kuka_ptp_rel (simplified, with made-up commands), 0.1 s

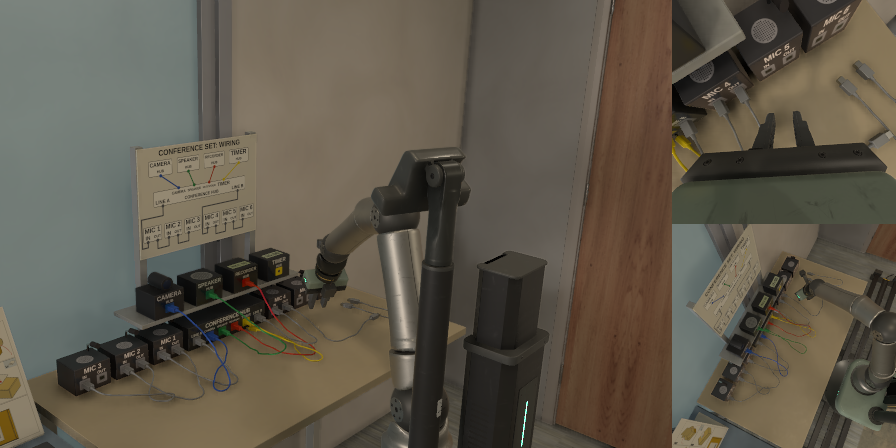R joints 23 16 -4 108 3 26 -2, 551 -260 48, 44 -23 -87, -46 -89 0, 25. Torso joints 213. Base. Camera -650 1101 806, 62 -73 -28, -76 -65 4

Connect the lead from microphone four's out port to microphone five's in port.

PTP_REL {A1 -2.09, A2 -0.19, A3 -2.75, A4 0.22, A5 -2.22, A6 0.41, A7 5.17}
